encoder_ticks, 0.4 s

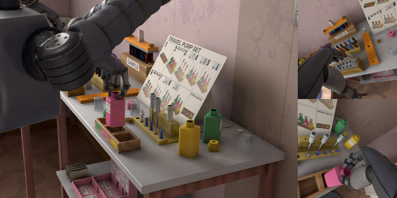R joints 116 -2 -110 114 -79 99 -10, 374 -16 973, 1 -2 -100, 45 -89 2, 17, tips 15 30 124, 24 61 126, 6 63 125, -10 42 56, -22 42 51. L joints 0 74 35 130 78 -96 29, 397 395 1081, 0 0 -100, -100 0 0, 96, tips 15 12 123, 21 -106 124, 4 -106 125, -13 -107 122, -28 -104 102. Torso joints 669. Base. Camera -428 -1013 1413, 65 68 -34, 73 -68 1
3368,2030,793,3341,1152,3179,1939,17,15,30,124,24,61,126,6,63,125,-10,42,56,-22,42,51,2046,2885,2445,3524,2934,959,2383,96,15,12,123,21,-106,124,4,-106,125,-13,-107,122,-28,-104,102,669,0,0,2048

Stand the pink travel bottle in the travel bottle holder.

3293,2027,801,3332,1098,3226,1986,2,17,49,117,22,52,122,6,54,122,-11,42,57,-21,42,51,2046,2885,2445,3524,2933,959,2383,96,15,12,123,21,-106,124,4,-106,125,-13,-107,122,-28,-104,102,669,0,0,2048
